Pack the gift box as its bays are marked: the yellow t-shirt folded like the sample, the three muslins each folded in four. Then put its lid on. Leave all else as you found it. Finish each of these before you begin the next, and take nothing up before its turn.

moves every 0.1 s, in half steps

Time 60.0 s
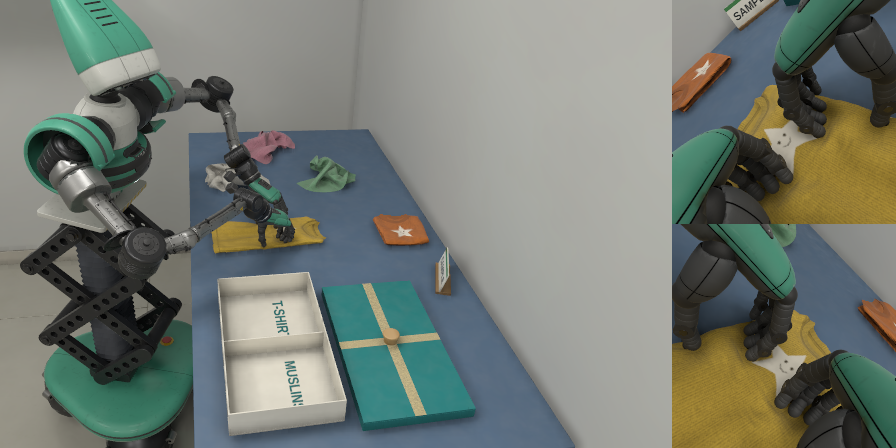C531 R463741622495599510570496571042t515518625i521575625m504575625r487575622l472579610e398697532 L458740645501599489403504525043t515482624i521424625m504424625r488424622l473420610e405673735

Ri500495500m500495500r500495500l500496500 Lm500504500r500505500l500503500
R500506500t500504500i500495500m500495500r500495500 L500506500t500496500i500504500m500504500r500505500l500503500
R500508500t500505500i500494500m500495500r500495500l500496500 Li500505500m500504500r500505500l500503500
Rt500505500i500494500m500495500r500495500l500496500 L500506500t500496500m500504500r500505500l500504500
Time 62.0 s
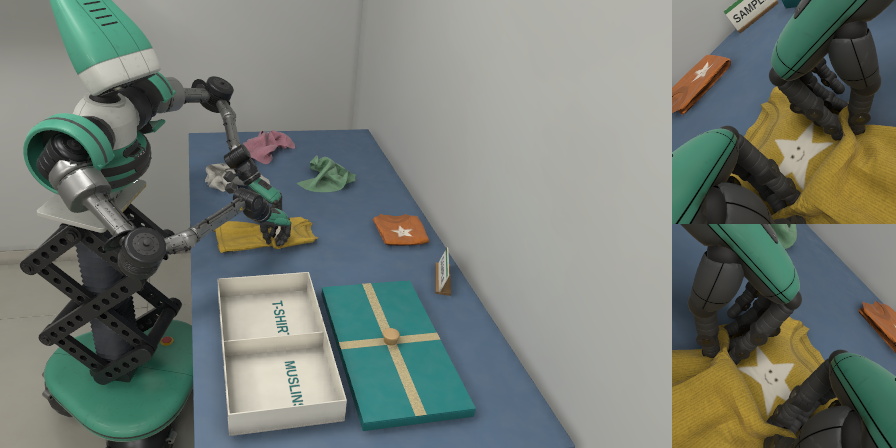C531 R463741622495599511570496571002t515536625i521552626m504554625r487549622l472549609e398697532 L458740644502599489403504526006t515468625i522447626m504446626r487451623l473450609e406673734

Lt502474491i498514495m500505497
Lt504461482i498522490m500509495
Lt505457476i498526487m501511494r501507496
Lt506457476i498526487m501511494
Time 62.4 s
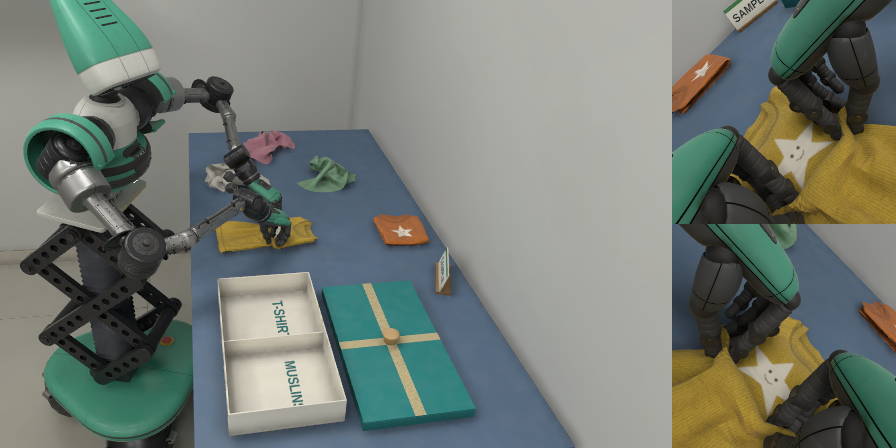C531 R463741622495599511570496571002t516536625i521552626m504554625r487549622l472549609e398697532 L458740644501599489403504526002t515464625i521447626m505446625r487452622l473451609e405673734

hold
Lm500511495
hold
L501510503
Lm500512494
L500508504t505457476
R503510495
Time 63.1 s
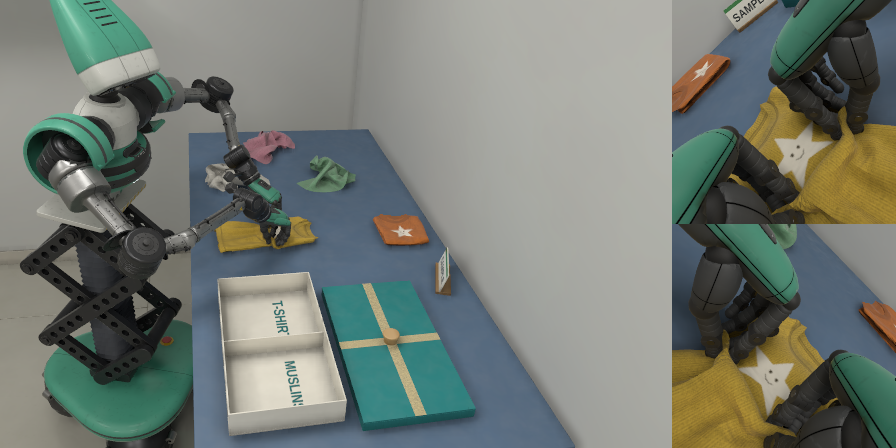C531 R463741622495599511570496571001t516536625i521552626m504554625r487549622l472549609e398697532 L458740644501599489403504526002t516464625i521447626m504447625r487455620l473451609e405674734

hold
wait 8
R503506495 L503504504502498501500
R505500496 L503500504
R504496497 L504496502
